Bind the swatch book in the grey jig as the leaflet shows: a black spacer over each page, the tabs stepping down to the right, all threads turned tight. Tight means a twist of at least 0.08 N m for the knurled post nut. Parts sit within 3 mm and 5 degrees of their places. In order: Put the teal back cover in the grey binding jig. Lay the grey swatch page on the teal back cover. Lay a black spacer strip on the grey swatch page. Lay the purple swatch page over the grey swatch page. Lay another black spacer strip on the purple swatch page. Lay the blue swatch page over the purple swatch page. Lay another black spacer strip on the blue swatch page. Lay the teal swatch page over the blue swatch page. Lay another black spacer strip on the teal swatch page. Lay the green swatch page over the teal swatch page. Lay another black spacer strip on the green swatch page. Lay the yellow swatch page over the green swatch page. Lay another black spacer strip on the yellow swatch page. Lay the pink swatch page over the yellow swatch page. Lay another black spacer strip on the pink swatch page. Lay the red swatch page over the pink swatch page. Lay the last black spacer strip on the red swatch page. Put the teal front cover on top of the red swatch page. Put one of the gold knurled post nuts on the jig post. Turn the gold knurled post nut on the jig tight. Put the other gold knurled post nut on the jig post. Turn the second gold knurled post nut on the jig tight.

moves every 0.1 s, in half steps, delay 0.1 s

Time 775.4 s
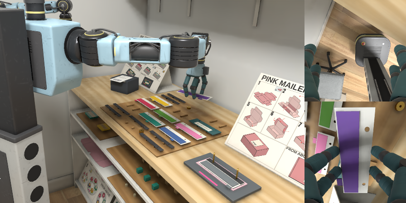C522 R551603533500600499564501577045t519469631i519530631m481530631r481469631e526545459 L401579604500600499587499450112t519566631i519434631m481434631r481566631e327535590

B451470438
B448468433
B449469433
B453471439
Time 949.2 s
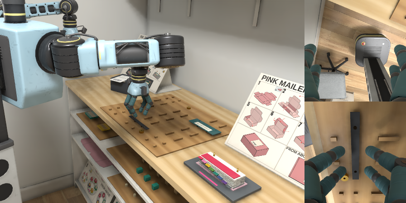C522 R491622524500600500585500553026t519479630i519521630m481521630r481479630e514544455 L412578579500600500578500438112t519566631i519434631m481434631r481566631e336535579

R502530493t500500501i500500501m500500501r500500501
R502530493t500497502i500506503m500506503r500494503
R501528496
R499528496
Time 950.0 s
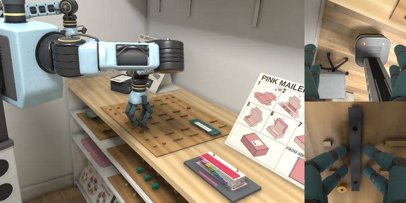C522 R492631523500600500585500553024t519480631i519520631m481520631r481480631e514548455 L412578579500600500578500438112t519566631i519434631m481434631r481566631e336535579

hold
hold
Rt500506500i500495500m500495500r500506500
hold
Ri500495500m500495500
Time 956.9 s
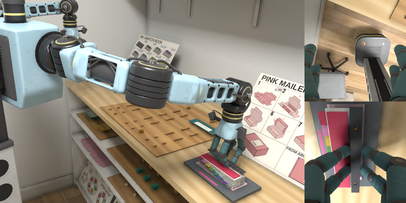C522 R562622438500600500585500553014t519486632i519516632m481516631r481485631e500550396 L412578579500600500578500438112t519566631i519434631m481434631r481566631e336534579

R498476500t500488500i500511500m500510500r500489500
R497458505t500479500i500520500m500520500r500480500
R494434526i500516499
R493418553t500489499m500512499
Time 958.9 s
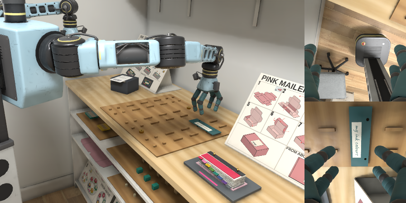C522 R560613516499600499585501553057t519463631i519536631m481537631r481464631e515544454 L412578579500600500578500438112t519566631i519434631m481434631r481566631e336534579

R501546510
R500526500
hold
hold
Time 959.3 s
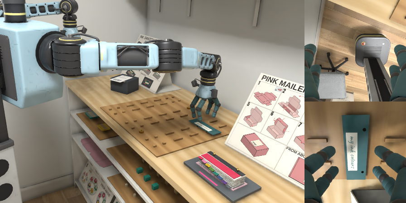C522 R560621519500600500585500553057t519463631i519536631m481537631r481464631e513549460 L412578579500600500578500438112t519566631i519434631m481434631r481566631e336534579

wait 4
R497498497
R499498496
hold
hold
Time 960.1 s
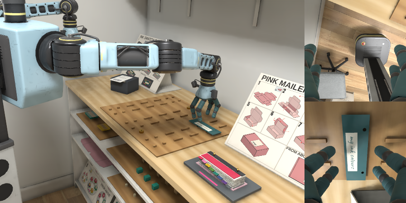C522 R560621519500600500585500553057t519463631i519536631m481537631r481464631e513549459 L412578579500600500578500438112t519566631i519434631m481434631r481566631e336534579

R497498497
hold
hold
hold
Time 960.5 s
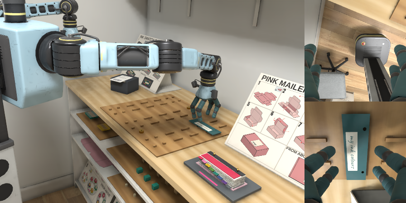C522 R560621518500600500585500553057t519463631i519536631m481537631r481464631e513549459 L412578579500600500578500438112t519566631i519434631m481434631r481566631e336534579

R501512496
R502528493
R506544490
R506552490
R504548491
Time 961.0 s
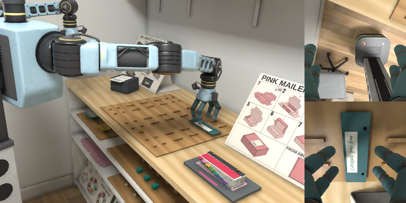C522 R561625518500600500585500553057t519463631i519536631m481537631r481464631e513551460 L412578579500600500578500438112t519566631i519434631m481434631r481566631e336534579

R499538494
hold
R497510497
hold
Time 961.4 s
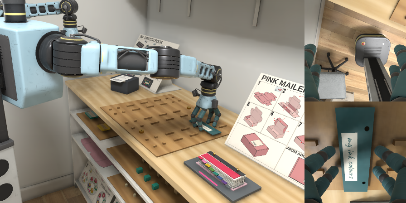C522 R561631517500600500585500553057t519463631i519536631m481537631r481464631e512555461 L412578579500600500578500438112t519566631i519434631m481434631r481566631e336534579

hold
hold
Rt500505500i500495500m500495500r500505499
R498498499
Rt500505500i500495500m500495500r500505500
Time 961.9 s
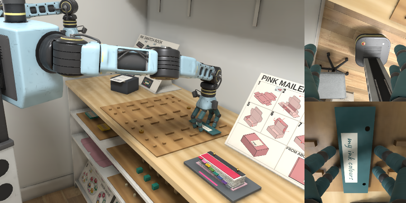C522 R561632517500600500585500553053t519465631i519535631m481535631r481466631e512555461 L412578579500600500578500438112t519566631i519434631m481434631r481566631e336534579

Rt500501500i500498500m500499500r500501500
Rt500504500i500494500m500495500r500505500
Rt500502500i500498500m500498500r500502500
Rt500503500i500495500m500495500r500505500
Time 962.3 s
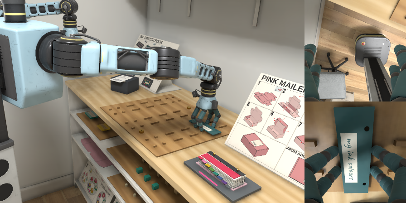C522 R561632517500600500585500553046t519469631i519531631m481531631r481469631e512555461 L412578579500600500578500438112t519566631i519434631m481434631r481566631e336534579

Rr500505499
hold
Ri500496499r500504499
R498488499
R498470499e502480500
R498440490
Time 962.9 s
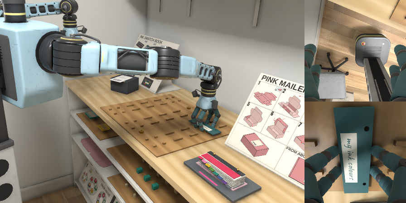C522 R561631517500600500585500553045t519469631i519530631m481531631r481470631e512555461 L412578579500600500578500438112t519566631i519434631m481434631r481566631e336534579

R496408478
R494386454
R492380428
R489390402
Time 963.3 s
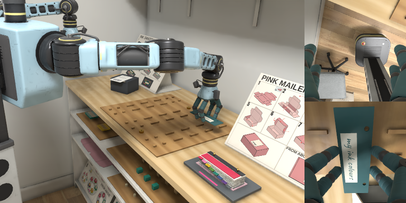C522 R561618513501600500585499553045t519469631i519530631m481531631r481470631e514548455 L412578579500600500578500438112t519566631i519434631m481434631r481566631e336534579

R487410377
R487436361e493476361
R486460349499502502500
R484480343
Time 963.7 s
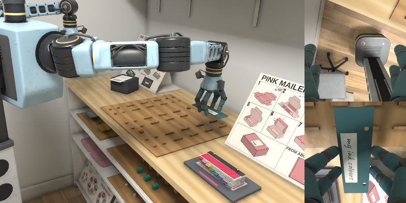C522 R560604495501600501585499553045t519469631i519530631m481531631r481470631e516541435 L412578579500600500578500438112t519566631i519434631m481434631r481566631e336534579

R484492341
R483498339
R483500339
R484508341
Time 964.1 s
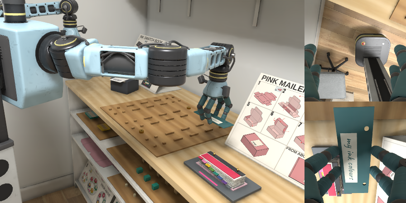C522 R558603471500600501585499552045t519469631i519530631m481531631r481470631e511544413 L412578579500600500578500438112t519566631i519434631m481434631r481566631e336534579

R484518341
R486536349
R486554359
R487568386e444530444
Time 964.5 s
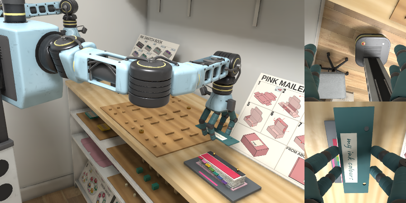C522 R556606448500600501585499552045t519469631i519530631m481531631r481470631e501550397 L412578579500600500578500438112t519566631i519434631m481434631r481566631e336534579

R490572422
R493564456
R497550480
R498532492
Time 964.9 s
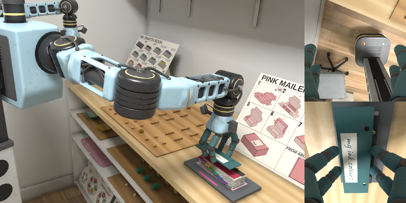C522 R555617436500600500585500552045t519469631i519530631m481531631r481470631e494553390 L412578579500600500578500438112t519566631i519434631m481434631r481566631e336534579

hold
hold
hold
hold
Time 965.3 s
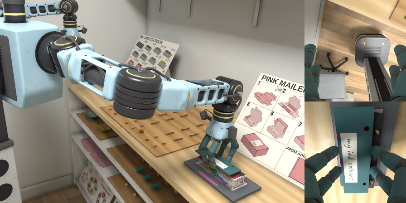C522 R555620435500600500585500552045t519469631i519530631m481531631r481470631e494553390 L412578579500600500578500438112t519566631i519434631m481434631r481566631e336534579

hold
hold
hold
R497498503
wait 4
R508498500
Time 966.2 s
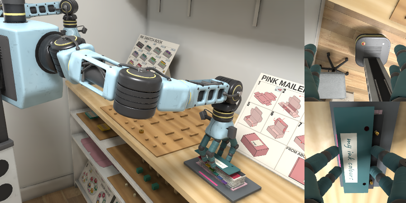C522 R555620435500600500585500552045t519469631i519530631m481531631r481470631e494553390 L412578579500600500578500438112t519566631i519434631m481434631r481566631e336534579

R516498500500502500500
R521498501
R521498503500504498500
R515498502
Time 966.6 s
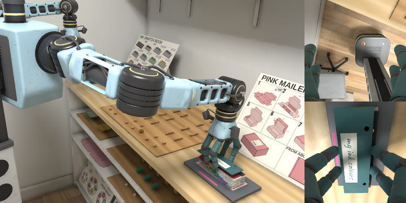C522 R557620436500600500586500551045t519469631i519530631m481531631r481470631e495553391 L412578579500600500578500438112t519566631i519434631m481434631r481566631e336534579

R508500500
hold
R500502498
R500502500
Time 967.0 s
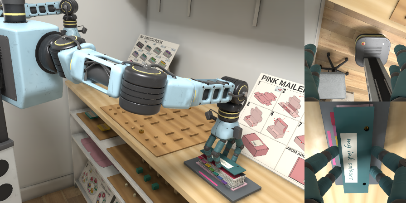C522 R559620436500600500586500550045t519469631i519530631m481531631r481470631e497552393 L412578579500600500578500438112t519566631i519434631m481434631r481566631e336534579

R498504500
R498506500
R498506499
R498506499
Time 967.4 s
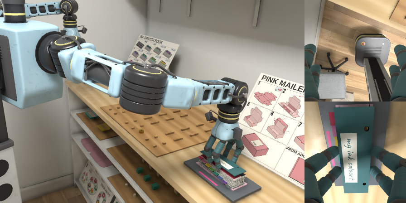C522 R559621436500600500586500550045t519469631i519530631m481531631r481470631e497552393 L412578579500600500578500438112t519566631i519434631m481434631r481566631e336534579

hold
hold
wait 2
R498502500
R496506501
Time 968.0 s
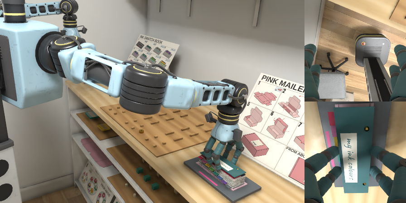C522 R559622436500600500586500550045t519469631i519530631m481531631r481470631e497552393 L412578579500600500578500438112t519566631i519434631m481434631r481566631e336534579

hold
hold
R498500499
hold
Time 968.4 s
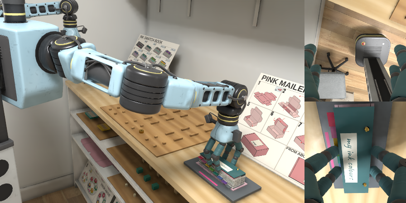C522 R559623436500600500586500550045t519469631i519530631m481531631r481470631e497552393 L412578579500600500578500438112t519566631i519434631m481434631r481566631e336534579

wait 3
Rm500496499r500503500
Rt500501500i500498500m500498500r500502500
R498496500t500499500i500501500m500501500r500499500
R498494500t500498500i500503500m500503500r500498500
R498490500t500495500i500505500m500505500r500496500
R496476501t500495500m500505500r500495500
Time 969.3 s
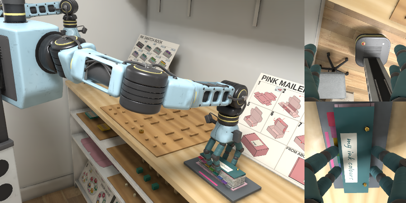C522 R559623436500600500586500550047t519468631i519531631m481532631r481469631e497552393 L412578579500600500578500438112t519566631i519434631m481434631r481566631e336534579

R494458501i500504500m500503500
R481432515
R465414534
R443410560
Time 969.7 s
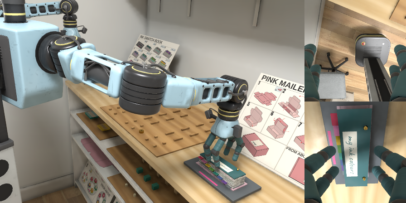C522 R559618436501600500586500550056t519463631i519536631m481536631r481464631e496552392 L412578579500600500578500438112t519566631i519434631m481434631r481566631e336534579

R425420579e500504502
R411440595498498500500
R403460604
R398478609
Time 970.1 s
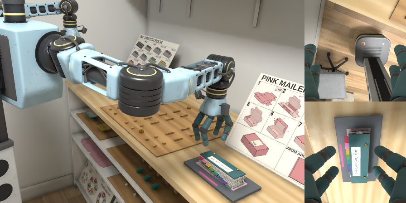C522 R549606447501600500586499550057t519463631i519536631m481536631r481464631e496552392 L412578579500600500578500438112t519566631i519434631m481434631r481566631e336534579

R396488609498500500500
R395496612
R393498612
R391500613500500500500
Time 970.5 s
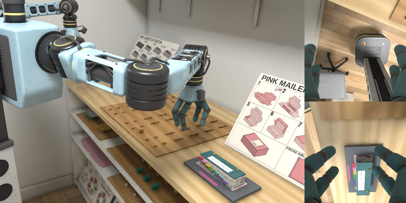C522 R534603464502600498586499551057t519463631i519536631m481536631r481464631e500550396 L412578579500600500578500438112t519566631i519434631m481434631r481566631e336534579

R393502612
R390508611500500500500
R391518607e547464603
R392536602e544466608
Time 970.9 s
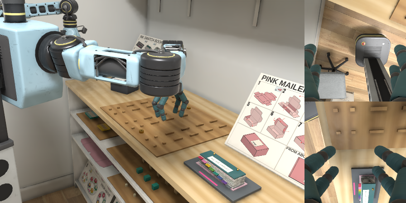C522 R518603481502600497586499551057t519463631i519536631m481536631r481464631e507546407 L412578579500600500578500438112t519566631i519434631m481434631r481566631e336534579

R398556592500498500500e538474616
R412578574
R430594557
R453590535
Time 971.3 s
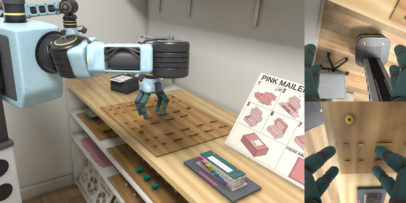C522 R503610496503600496586499551057t519463631i519536631m481536631r481464631e514541423 L412578579500600500578500438112t519566631i519434631m481434631r481566631e336534579

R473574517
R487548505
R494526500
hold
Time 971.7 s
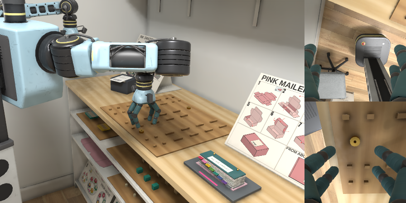C522 R498622501502600497586500551057t519463631i519536631m481536631r481464631e516544432 L412578579500600500578500438112t519566631i519434631m481434631r481566631e336534579

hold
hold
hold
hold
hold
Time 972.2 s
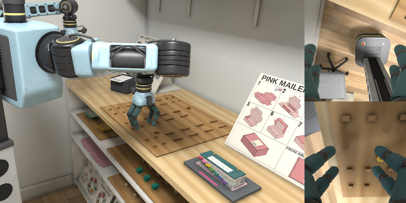C522 R497624501502600497586500551057t519463631i519536631m481536631r481464631e516544432 L412578579500600500578500438112t519566631i519434631m481434631r481566631e336534579

R500500498
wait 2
R506500500500486500500
R513500503500472500500
R516500506500460500500
R517498508500456500500
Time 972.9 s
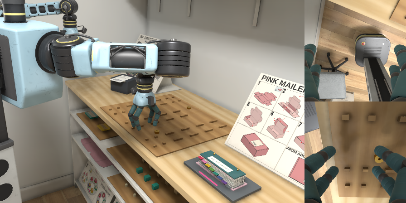C522 R499624501502600497581500558057t519463631i519536631m481536631r481464631e516545432 L412578579500600500578500438112t519566631i519434631m481434631r481566631e336534579

R516498506500454500500
R516498506500452500500
R514498505500452500500
R512498505500450500500e500492508
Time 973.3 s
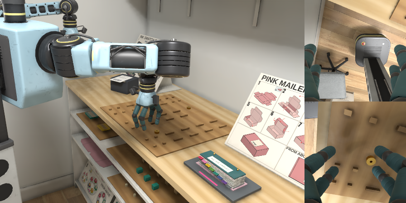C522 R501624502503600498565500576057t519463631i519536631m481536631r481464631e516545432 L412578579500600500578500438112t519566631i519434631m481434631r481566631e336534579

R512500505500450500500
R512500505500452500500
R511500503500452500500
R511498503500452500500
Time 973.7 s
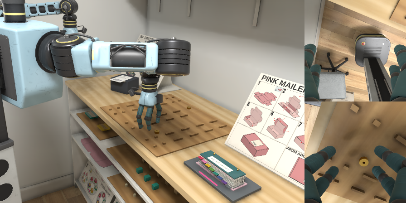C522 R503624503503600498543500590057t519463631i519536631m481536631r481464631e516544433 L412578579500600500578500438112t519566631i519434631m481434631r481566631e336534579

R511498503500450500500
R511498503500450500500
R511500503500450500500
R511500503500452500500
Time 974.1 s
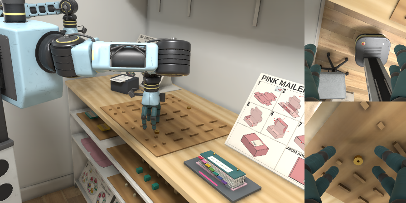C522 R505624504503600499517500598057t519463631i519536631m481536631r481464631e516544433 L412578579500600500578500438112t519566631i519434631m481434631r481566631e336534579

R511500503500452500500
R511498503502452500500
R512498505502450500500
R512498505500450500500e500494502
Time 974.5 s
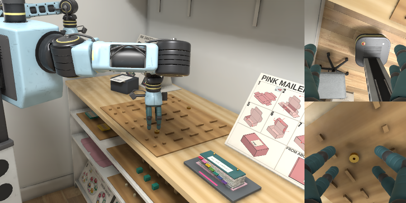C522 R507624505503600500491500600057t519463631i519536631m481536631r481464631e516544433 L412578579500600500578500438112t519566631i519434631m481434631r481566631e336534579

R512500505500450500500e500492508
R512500505500452500500
R514498505500452500500
R514498505500452500500
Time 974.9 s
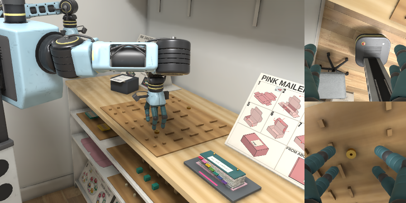C522 R509624506503600501465500594057t519463631i519536631m481536631r481464631e516543433 L412578579500600500578500438112t519566631i519434631m481434631r481566631e336535579

R514498505500450500500
R514500505500450500500
R516500506500450500500
R518498508500454500500
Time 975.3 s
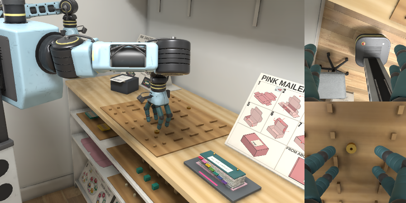C522 R512624507502600502442500581057t519463631i519536631m481536631r481464631e516543433 L412578579500600500578500438112t519566631i519434631m481434631r481566631e336535579

R514498505500466500500
hold
hold
hold
